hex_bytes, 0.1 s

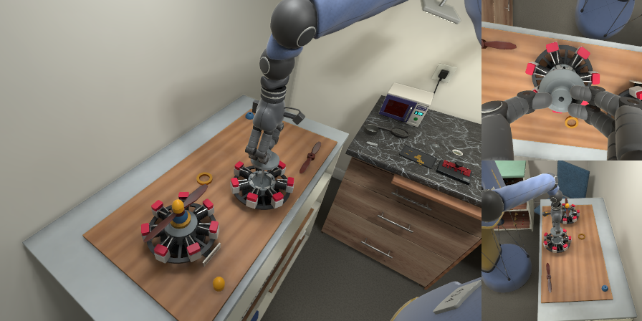R 90 491 588, 0 100 1, -50 1 -87, 24, tips 0 -26 159, 15 21 160, -15 21 160. Base. Camera 672, 3 66 75, 100 -4 0

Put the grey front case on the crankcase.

7FA80580481C7F7801F01800800800800800800800800800800800800
